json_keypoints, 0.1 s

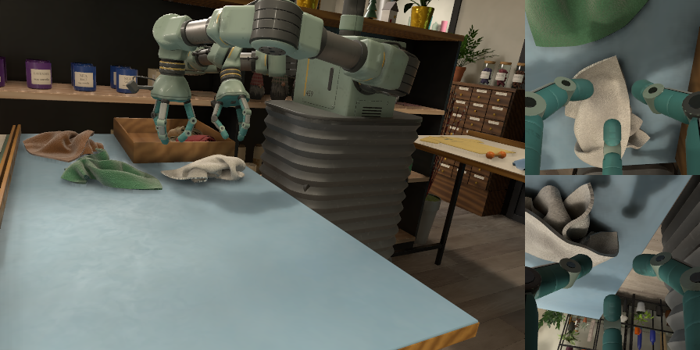R 341 -31 104, 3 48 -88, -96 26 11, 42, tips 0 -29 147, 25 15 147, -25 14 147. L 535 1 103, 0 0 -100, 41 -91 0, 41, tips 0 28 147, 25 -14 147, -24 -14 147. Base. Camera 805 972 320, -47 -84 -28, -88 46 10
{"right": {"points": [337.1, -89.0, 209.0, 370.5, -39.4, 100.4, 311.0, -23.0, 107.4], "thumb": [0.0, -29.2, 146.6], "index": [25.1, 14.7, 146.8], "middle": [-25.1, 14.3, 146.5]}, "left": {"points": [535.2, 0.9, 223.3, 547.7, -26.7, 103.3, 522.7, 28.4, 103.3], "thumb": [0.0, 28.2, 146.7], "index": [24.8, -13.7, 146.8], "middle": [-24.3, -14.2, 146.5]}, "base": [0.0, 0.0, 0.000]}

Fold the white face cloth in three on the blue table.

{"right": {"points": [329.7, -79.7, 200.6, 367.2, -33.9, 91.7, 310.8, -10.0, 99.9], "thumb": [0.0, -29.3, 146.7], "index": [25.2, 14.3, 146.1], "middle": [-25.3, 14.0, 146.3]}, "left": {"points": [535.1, -0.6, 213.0, 552.3, -25.3, 93.0, 517.8, 24.2, 93.0], "index": [24.7, -13.6, 146.9], "middle": [-24.2, -14.3, 146.6]}, "base": [0.0, -0.1, 0.000]}
